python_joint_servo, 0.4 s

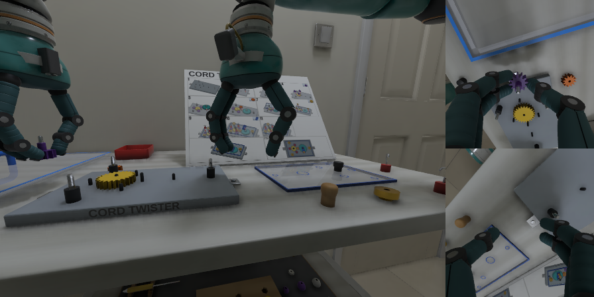R joints 127 65 -75 124 104 -89 35, 415 -103 73, 0 0 -100, 61 79 0, 57, tips 0 -38 145, 12 36 147, -12 36 147. L joints 145 79 -105 118 -70 77 44, 462 200 71, -1 0 -100, 94 -33 -1, 19, tips 0 18 146, 12 -17 147, -12 -18 146. Torso joints 308. Base. Head -11 9. Camera 179 -18 107, 97 -19 -16, -19 -98 0
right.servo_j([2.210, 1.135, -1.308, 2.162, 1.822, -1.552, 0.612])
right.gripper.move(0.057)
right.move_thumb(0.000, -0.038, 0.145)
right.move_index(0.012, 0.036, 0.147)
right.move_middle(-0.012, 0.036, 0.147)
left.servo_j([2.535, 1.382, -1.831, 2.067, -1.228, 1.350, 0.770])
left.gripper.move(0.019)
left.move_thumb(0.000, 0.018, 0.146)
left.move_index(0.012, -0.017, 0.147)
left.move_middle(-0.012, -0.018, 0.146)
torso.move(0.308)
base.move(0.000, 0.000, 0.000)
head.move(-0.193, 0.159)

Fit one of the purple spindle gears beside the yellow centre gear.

right.servo_j([2.211, 1.136, -1.307, 2.164, 1.822, -1.552, 0.613])
right.gripper.move(0.058)
right.move_thumb(0.000, -0.038, 0.146)
right.move_middle(-0.012, 0.037, 0.147)
left.servo_j([2.539, 1.372, -1.827, 2.069, -1.223, 1.351, 0.782])
left.gripper.move(0.003)
left.move_thumb(0.000, 0.013, 0.144)
left.move_index(0.012, -0.012, 0.145)
left.move_middle(-0.012, -0.014, 0.145)
